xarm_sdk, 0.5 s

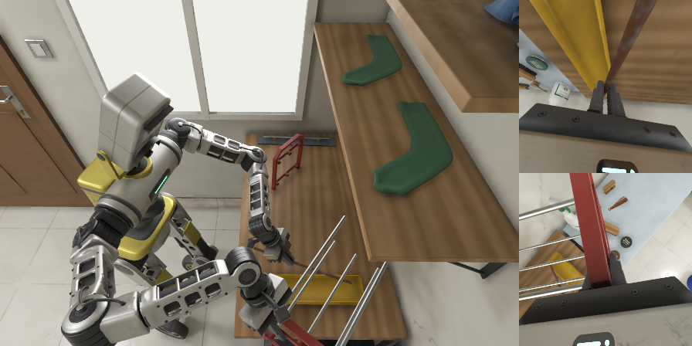R 576 -274 412, 50 -19 -84, -35 -94 1, 17. L 538 24 130, 55 -3 -83, 5 100 0, 8. Base. Camera 580 -465 1163, -20 62 -76, 95 31 0
right.set_servo_cartesian([576.3, -274.2, 411.7, 179.3, -32.5, -19.8])
right.set_gripper_position(128)
left.set_servo_cartesian([538.2, 24.4, 129.6, -179.9, 33.6, 177.3])
left.set_gripper_position(65)
base.move(0.0, 0.0, 0.0)

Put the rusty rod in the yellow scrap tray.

right.set_servo_cartesian([576.1, -274.1, 412.4, 179.8, -32.7, -20.1])
right.set_gripper_position(6)
left.set_servo_cartesian([573.0, -30.1, 92.4, -180.2, 33.0, 196.0])
left.set_gripper_position(4)
